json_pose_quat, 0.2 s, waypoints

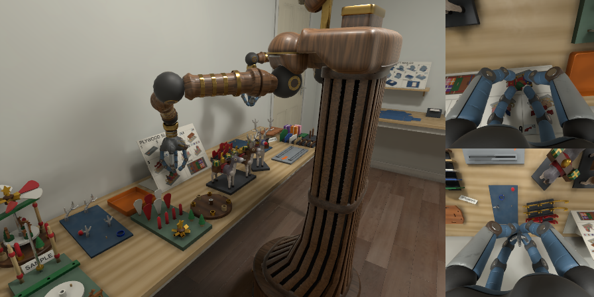R 568 -278 357, 0 -1 -100, 70 71 0, 8, tips 0 -14 178, 13 0 178, 0 14 179, -14 -1 178. L 628 373 112, -1 0 -100, -65 76 0, 34, tips 0 27 178, 27 0 179, 0 -26 178, -26 0 179. Base. Camera -379 1232 711, 58 -73 -35, -79 -61 -2
{"right": {"position": [0.568, -0.278, 0.357], "rotation": [0.002, 0.381, 0.924, -0.003], "gripper": 0.008, "thumb": [0.000, -0.014, 0.178], "index": [0.013, 0.000, 0.178], "middle": [0.000, 0.014, 0.179], "ring": [-0.014, -0.001, 0.178]}, "left": {"position": [0.628, 0.373, 0.112], "rotation": [0.004, 0.344, -0.939, -0.001], "gripper": 0.034, "thumb": [0.000, 0.027, 0.178], "index": [0.027, 0.000, 0.179], "middle": [0.000, -0.026, 0.178], "ring": [-0.026, 0.000, 0.179]}, "base": [0.000, 0.000, 0.000]}

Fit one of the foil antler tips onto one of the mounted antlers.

{"right": {"position": [0.541, -0.230, 0.359], "rotation": [0.001, 0.390, 0.921, -0.003], "gripper": 0.000, "thumb": [0.000, -0.009, 0.176], "index": [0.006, 0.000, 0.175], "middle": [0.000, 0.006, 0.175], "ring": [-0.008, 0.000, 0.175]}, "left": {"index": [0.027, 0.000, 0.178], "middle": [0.000, -0.027, 0.179]}}
